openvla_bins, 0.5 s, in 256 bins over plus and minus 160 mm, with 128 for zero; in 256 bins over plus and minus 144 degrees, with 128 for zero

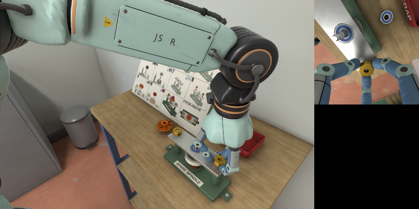R 146 128 428, 8 80 60, 92 18 -35, 25, tips 0 -21 146, 17 10 147, -18 10 147. Base. Camera 486, -9 -80 -59

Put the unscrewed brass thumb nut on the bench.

128 127 127 124 85 96 11 128 135 124 117 122 120 138 122 121 128 128 128
